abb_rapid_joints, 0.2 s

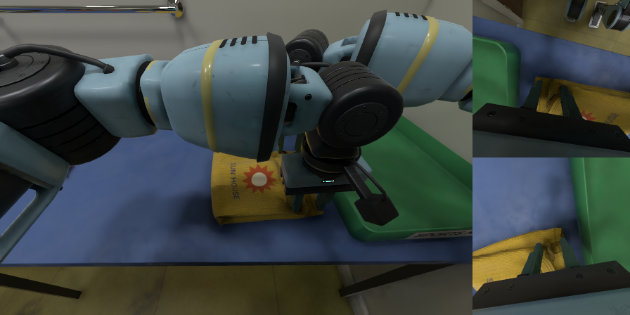R joints 146 25 -101 87 -77 92 59, 581 -137 43, 1 -10 -99, 1 -99 10, 35. L joints 141 -5 -89 90 102 -84 96, 421 -139 38, 0 -10 -99, -1 99 -10, 35. Torso joints 214. Base. Head 0 45. Camera 254 0 333, 71 0 -71, 0 -100 0
T_ROB_R: MoveAbsJ [145.8,25.1,-101.5,86.9,-77.4,91.9,59.0], vmax, fine, tool0;
T_ROB_R: g_MoveTo 34.5;
T_ROB_L: MoveAbsJ [141.0,-5.3,-89.4,89.8,102.0,-83.7,95.8], vmax, fine, tool0;
T_ROB_L: g_MoveTo 35.5;
Set_torso [214.0];
Set_base [0.0,0.0,0.0];
Set_head [0.0,45.0];

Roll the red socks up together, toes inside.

T_ROB_R: MoveAbsJ [146.0,24.9,-101.9,86.8,-77.7,92.5,58.7], vmax, fine, tool0;
T_ROB_L: MoveAbsJ [140.6,-5.2,-89.1,89.9,101.5,-82.9,95.5], vmax, fine, tool0;
Set_base [0.0,0.1,0.0];
Set_head [-0.2,44.9];
